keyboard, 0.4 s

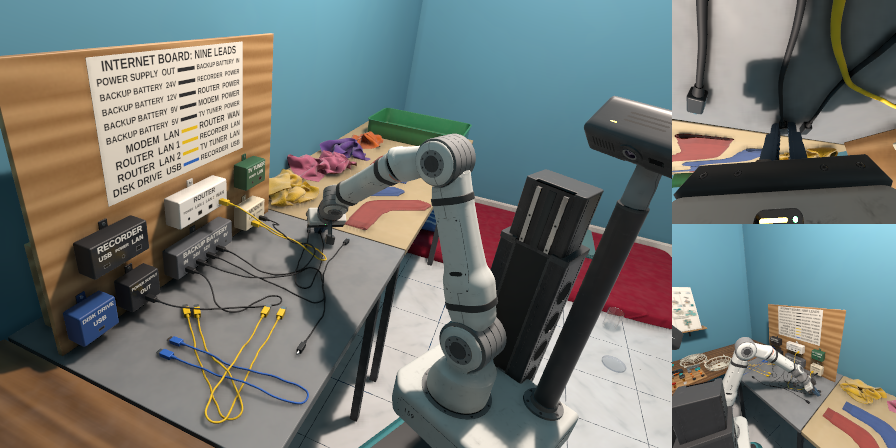R 15 681 1244, -15 76 63, -97 0 -23, 11. Base. Camera 1457, 5 47 88, 100 -10 0

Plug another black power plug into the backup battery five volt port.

> a1 r44 s21 q5 x11
